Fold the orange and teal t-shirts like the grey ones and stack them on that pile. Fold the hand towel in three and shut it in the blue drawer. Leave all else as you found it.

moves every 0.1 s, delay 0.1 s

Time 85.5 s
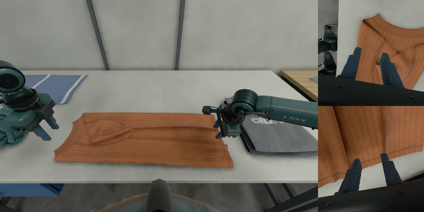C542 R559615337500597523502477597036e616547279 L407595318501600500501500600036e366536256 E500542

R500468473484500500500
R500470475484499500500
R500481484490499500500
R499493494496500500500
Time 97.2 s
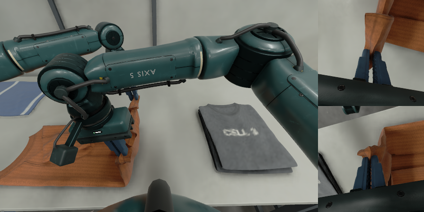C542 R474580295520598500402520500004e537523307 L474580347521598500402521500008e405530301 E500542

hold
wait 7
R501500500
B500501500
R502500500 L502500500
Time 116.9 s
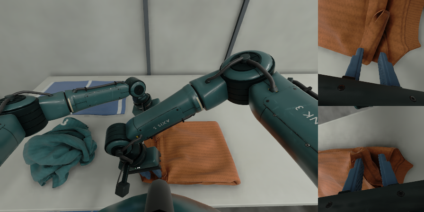C542 R494620297533594500406533500028e541534309 L494620349534594499406534501028e418557304 E500542

R494504500500501515500 L494504501501499516500
R492504500500500515500 L492503500500500515500
R489503500500500511500 L489501500500500510500
R486502500500500506503 L485501501500500505500
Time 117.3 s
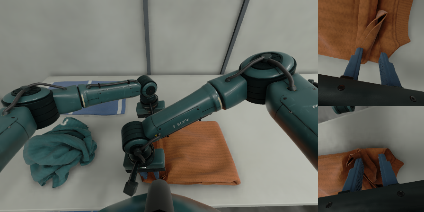C542 R491621297511599500401511501028e551536310 L491622349511599500401511501031e426553307 E500542

R483501500500500503500 L482502500500500503500
R483501500500500502500 L483502500500500503500e491494499
R484501500500500503500 L484501500500500503500e490494498
R483502500500500503500 L484500501500500503500
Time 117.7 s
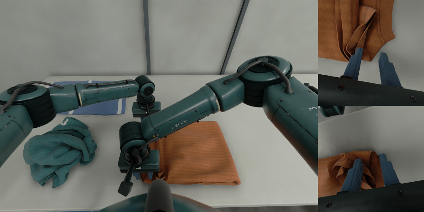C542 R484622297505600500400505501031e549538310 L485622349505600500400505501031e423551307 E500542

R483501500500500503500 L483501500500500503500
R486499500500500503505 L484500501500500503506
R501491501 L488491501
R517482500500500501508 L493482502500500501506
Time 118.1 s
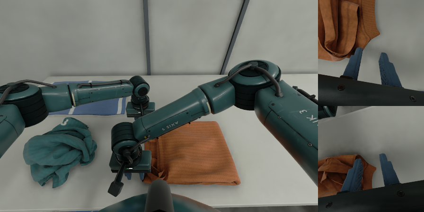C542 R478622297501600500400501501034e546539310 L478622349500600500400500501036e419551306 E500542

R526477501 L496477503
R527477501500500500505 L497476503500500500506
R526477501 L496476503
R526477500500500499506 L495477503500500500506
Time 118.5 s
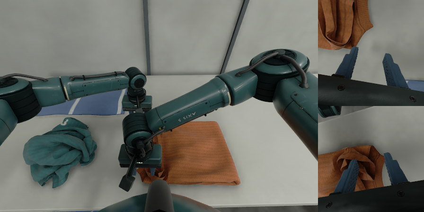C542 R486614297499600500400499501047e556533310 L475614350500600500400500501048e417546306 E500542

R526477500 L496477503
R526477501500500500506 L496477503500500500506e499486501
R526477501 L496477503
R524479500 L496478503
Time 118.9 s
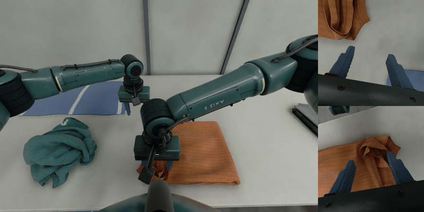C542 R498604297499600500400499501059e569526308 L473604352500600500400500501060e415542306 E500542

R515487500 L497487502
L499495501
hold
hold
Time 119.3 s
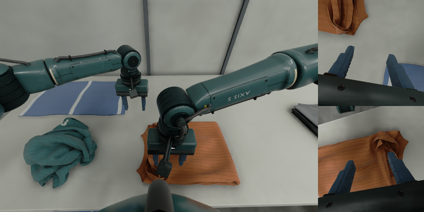C542 R504598297499600500400499501059e577523305 L472598353500600500400500501060e415539306 E500542

R518501503
R537501506e537498485
R545501507500500500500e543499480
R544501507e544500477
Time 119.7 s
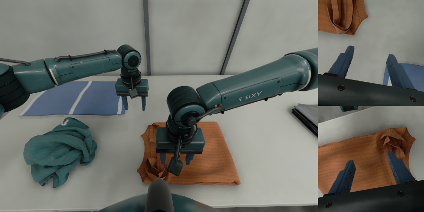C542 R512598298500600500400500501059e584523303 L472598352500600500400500501060e415539306 E500542

R543501507
R544501507
R544501507 L500500500
R544501507
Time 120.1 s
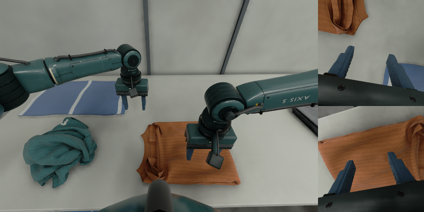C542 R531598301499600500400499501059e603524291 L472597352500600500400500501060e415538306 E500542

R544501506
R541502506
R525501504e515503480
Re504498494
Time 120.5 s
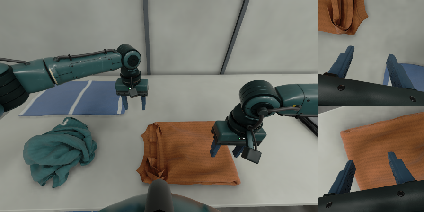C542 R550599304499600500400499501059e618527276 L472597352500600500400500501060e415538306 E500542

hold
hold
R494503502500508500503 L496499501
R488506503500516500505 L492498503
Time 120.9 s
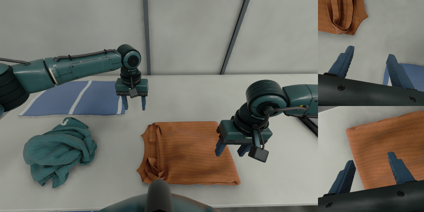C542 R552599304500600500400500501059e619527275 L472597352500600500400500501060e415539306 E500542

R485507504500519500500 L490498504
R485507504500519500500 L491498504
R485508504500519500500 L491498503
R485508504500519500504 L490498503
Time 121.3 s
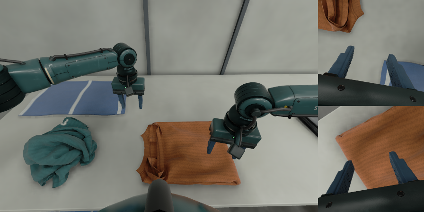C542 R546602306500600500403500526064e614527281 L469597354500600500400500501060e413538305 E500542

R485507504500519500500e485498515 L490498503
R486507504500519500500 L491498503
R486507503500519500500 L491498503
R485507503500519500505 L491498503
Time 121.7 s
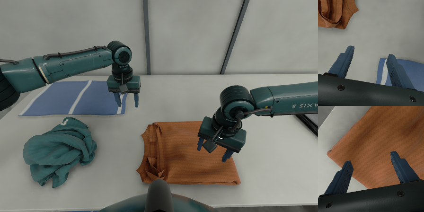C542 R540605308500600500415500552068e608527288 L464596355500600500400500501060e410538304 E500542

R485507504500519500500 L490498503e498495500
R485507504500519500500 L490498504
R486507504500519500500 L491497504499499500500
R486507503500519500504 L491497503
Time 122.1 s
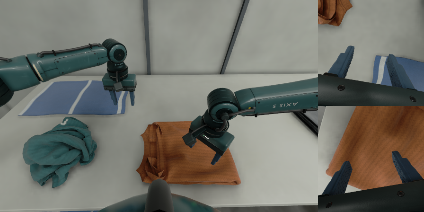C542 R533607309500600500433500574073e602529293 L460594357500600500400500501060e409536303 E500542

R486508504500519500500 L490498503500500500500
R485508504500518500500 L490498503
R485507504500518500500 L491498503
R485507504501519500504 L491498503
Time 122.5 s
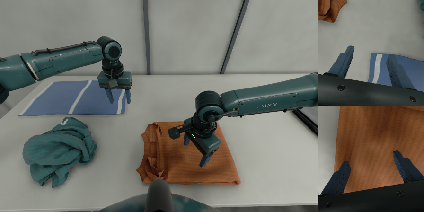C542 R527611311500600500457501590077e596531298 L456593358500600500400500501060e407536302 E500542

R485507503501519500500 L491498503
R485507503500519501500e486502508 L490498504
R485507504500519501500e485502508 L490498504
R486508504500518500500e486506507 L491498503
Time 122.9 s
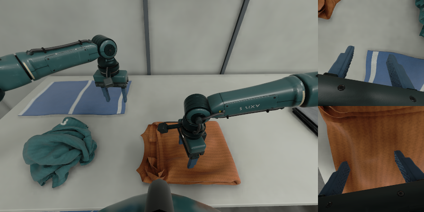C542 R521614312500600500484500599081e590533301 L452593359500600500400500501060e405536302 E500542

R484512502500511500500
R483515501500504500503
R483516500
R483516499 L500500500
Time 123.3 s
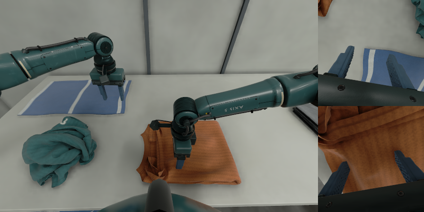C542 R514618313500600500501500600084e583536305 L450591360500600500400500501060e404535301 E500542

R483510500
R484504500500499500497
R484501500500499500496
R484500500
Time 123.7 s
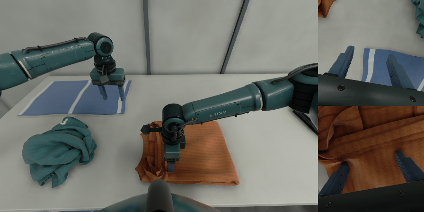C542 R507623313500600500501500600081e576540307 L450591360500600500400500501060e404535301 E500542

R484500500500500500503
R484501500
R484501500
R484500500
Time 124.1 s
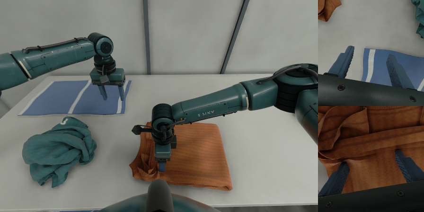C542 R500623313501600500500500600083e569541309 L450591360500600500400500501060e405535301 E500542

R484500500
R484501500
R484501500
R484501500
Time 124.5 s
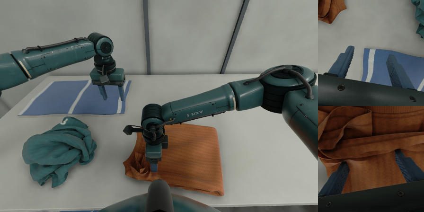C542 R493623313500600500500500600083e563542310 L450591360500600500400500501060e405535301 E500542

R484501500
R484500500
R484500500
R485499500
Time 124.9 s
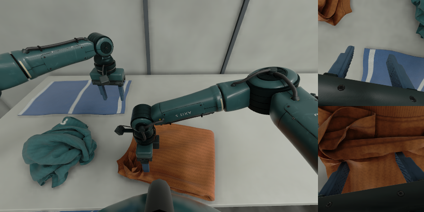C542 R486623314501600500500500600083e556543310 L450591360500600500400500501060e405535301 E500542

R487491500
R490483501
R491479501
R495479499500499500497
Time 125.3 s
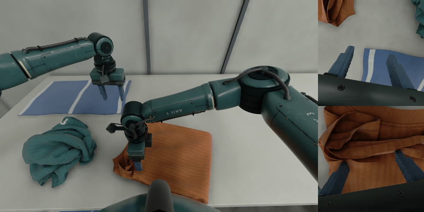C542 R480620314500600500500500600083e552542310 L450591360500600500400500501060e405535301 E500542

R512484498500495500500
R530489497500490501500e531487500
R540492496500487501500
R540492495500487500500
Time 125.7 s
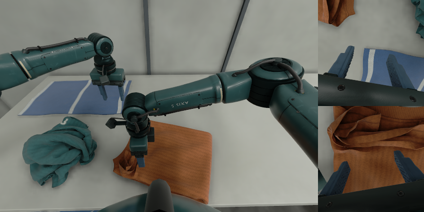C542 R485613313500600500493500600080e557538310 L450592360500600500400500501060e405536301 E500542

R540493495500487499500
R540492496500487499496
R540492496500487500500
R540493496500487500494
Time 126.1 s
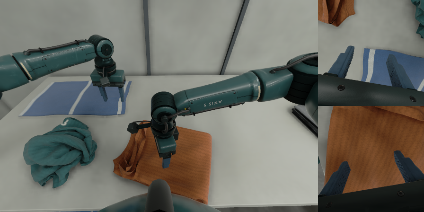C542 R502610311500600500473500596080e574534308 L450593360500600500400500501060e405536301 E500542

R540493496500487500500
R539492495499487499500
R539492495499487499500
R539492496500487500497e535492476
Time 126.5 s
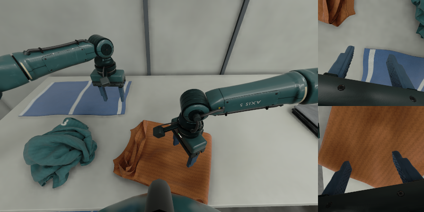C542 R519607309500600500455500589074e591532301 L450593360500600500400500501060e404536301 E500542

R540493496500487500500
R540492496500487500500
R540492495500487499500
R537493495500488499500
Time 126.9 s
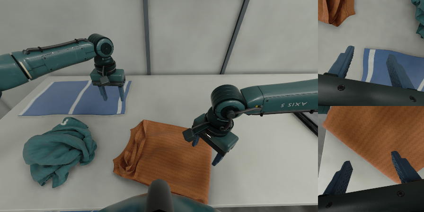C542 R537603307499600500438499579071e607529289 L450592360500600500400500501060e404536301 E500542

R522495498
R507498500500498500497
R500500500500499500497
hold
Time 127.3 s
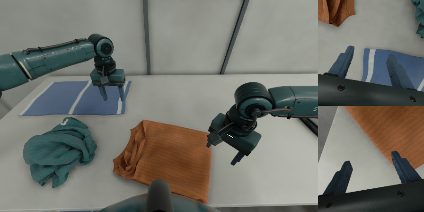C542 R547601306500600500430499571071e615529280 L450592360500600500400500501060e404536301 E500542

hold
hold
R496502502500503499504 L504503495501508499503
R491504503500505500507 L509505489502516497505
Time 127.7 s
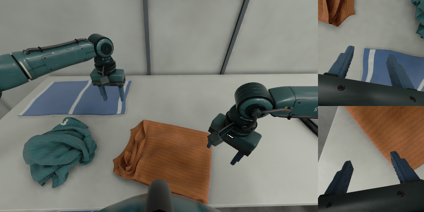C542 R547601306500600500430500571068e616529280 L450592360500600500400500502061e404536301 E500542

R489505504500505500500 L511506486502518496500
R489505504500505500503 L512506487503518496500
R489505504500506500500e488498512 L512506487503518496500
R489505503500506500503 L512506487502519496505
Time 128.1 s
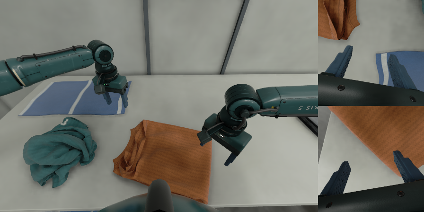C542 R542603307500600500436500577078e612530284 L455595354506600504404505529065e400538299 E500542

R489504503500505500500 L511506487502519496500
R489505503500505500503 L511505486503518495500
R489505503500506500500 L512505486503518495500
R489505503500505500503 L511506486502518496504e493503495
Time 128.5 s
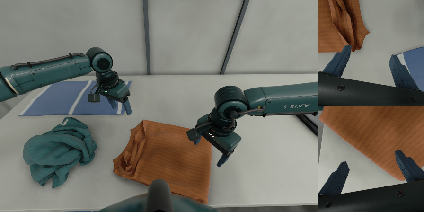C542 R537605309500600500442500582084e607530289 L460597348514599506416509554070e397540297 E500542

R490505504500505501500 L512506486502519496500e496503497
R490505504500505501500 L512506486503519496500e495505496
R489505503500505500500 L511506486503518496500e495505496
R489505503500506500505 L511505486502518496505
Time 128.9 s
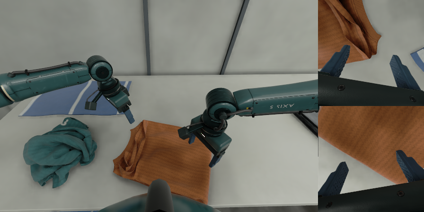C542 R533608310500600500449500586087e603531293 L465600342522597505435510575074e394543295 E500542

R489504504500506500500 L512505486502518496500
R490504504500505500504 L512505486503518496500
R489505503500505500500 L511506486503518496500
R489505503500505500500 L511506486502518496504
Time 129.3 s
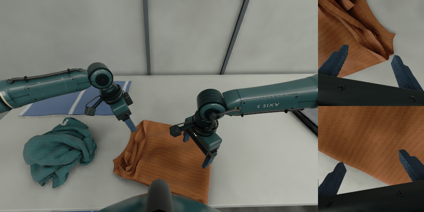C542 R528610312500600500456500590096e599532296 L470602336529596503458510590079e393545294 E500542

R489505504500505500500 L511506485502519496500
R489505503500505500505 L512505485503519496500
R489505503500506500500 L511505485503518496500
R489505503500506500503 L511505485502518496505
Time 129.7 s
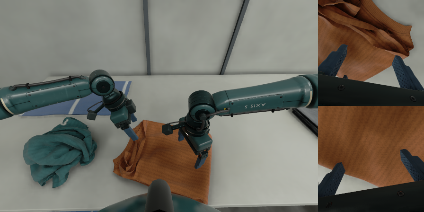C542 R523612313500600500463500593101e594534299 L475604330535594498485507599083e392548293 E500542

R490505504500505500500 L511505485502518496500
R490504503500505500503 L511506485503518496500
R489504503500505500500 L511505485503519496500e502503501
R490506503500505500500 L511506486502518496500
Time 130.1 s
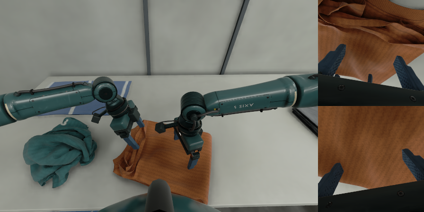C542 R519614315500600500471500596107e589535302 L479606324539592493513503599088e393551293 E500542

R494510502 L510509491501511497500
R498514501 L509513495501503499503
R500516500 L508514497
R500516500 L508515497
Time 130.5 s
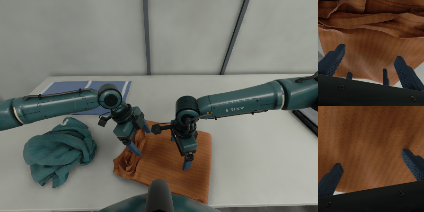C542 R517619315500600500474501597107e586538304 L484611320541591489526500597091e395553294 E500542

R500516500 L508515498
R500515500 L508513498
R500509500 L506508499
L502503500
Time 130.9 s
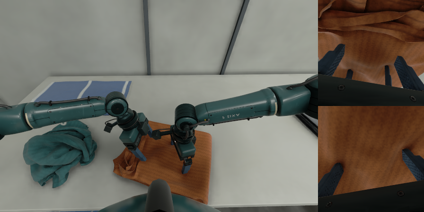C542 R516625315500600500474500597107e585542304 L487617319541591489526500597091e398557295 E500542

R501502499500501500500
hold
hold
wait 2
L500505500
